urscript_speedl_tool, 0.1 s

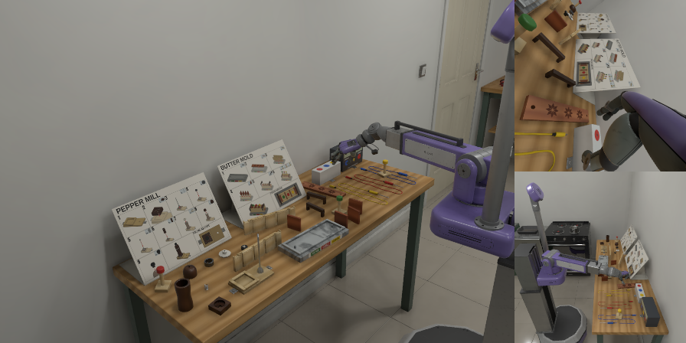R 367 855 2007, -24 89 39, -97 -18 -19, 64, tips 15 8 122, 23 87 123, 6 87 123, -9 32 79, -18 32 70. Base. Camera 1865, -2 40 91, 100 5 0

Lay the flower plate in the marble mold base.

speedl(in_tool([0.030, 0.085, 0.063, -0.11, 0.14, -0.35]), a=5)
rq_move(79)
set_thumb([0.000, 0.000, 0.000])
set_index([0.000, 0.000, 0.000])
set_middle([0.000, 0.000, 0.000])
set_ring([0.000, 0.000, 0.000])
set_little([0.000, 0.000, 0.000])
set_base([0.000, 0.000, 0.00])
